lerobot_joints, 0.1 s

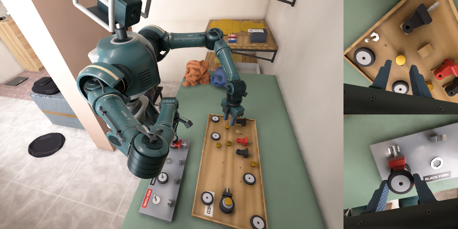R joints 88 38 -115 139 -110 75 -79, 252 -123 80, -1 -1 -100, 6 -100 1, 49. L joints 93 17 -116 81 -83 66 -75, 498 70 69, 0 1 -100, 69 -73 -1, 37. Torso joints 415. Base. Camera 451 -583 703, -28 67 -68, 94 32 -7
{"right_j1.pos": 88.4, "right_j2.pos": 37.8, "right_j3.pos": -114.6, "right_j4.pos": 139.0, "right_j5.pos": -110.3, "right_j6.pos": 74.8, "right_j7.pos": -79.0, "right_grip.pos": 44, "left_j1.pos": 92.9, "left_j2.pos": 17.0, "left_j3.pos": -115.6, "left_j4.pos": 81.2, "left_j5.pos": -83.1, "left_j6.pos": 66.4, "left_j7.pos": -74.6, "left_grip.pos": 34, "t1.pos": 415.5, "forward.pos": 0.0, "left.pos": 0.0, "turn_left.pos": 0.0}

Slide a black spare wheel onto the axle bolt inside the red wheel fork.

{"right_j1.pos": 86.8, "right_j2.pos": 37.6, "right_j3.pos": -115.7, "right_j4.pos": 138.1, "right_j5.pos": -112.5, "right_j6.pos": 74.2, "right_j7.pos": -79.0, "right_grip.pos": 32, "left_j1.pos": 92.9, "left_j2.pos": 17.0, "left_j3.pos": -115.6, "left_j4.pos": 81.2, "left_j5.pos": -83.1, "left_j6.pos": 66.4, "left_j7.pos": -74.6, "left_grip.pos": 34, "t1.pos": 415.5, "forward.pos": 0.0, "left.pos": 0.0, "turn_left.pos": 0.0}
